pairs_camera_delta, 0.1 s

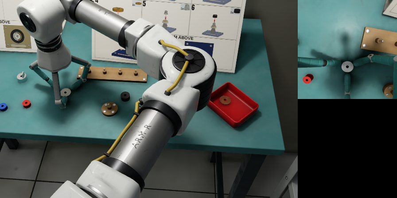R -231 -3 977, 1 62 78, 91 32 -27, 34, tips 0 -24 167, 20 12 167, -20 12 167. Base. Camera 1622, -1 -62 -78

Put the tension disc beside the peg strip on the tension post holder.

position x=+0 y=+0 z=+0 grip=-3 thumb thumb_x=+0 thumb_y=+2 thumb_z=+0 index index_x=-2 index_y=-1 index_z=+0 middle middle_x=+2 middle_y=-2 middle_z=+0
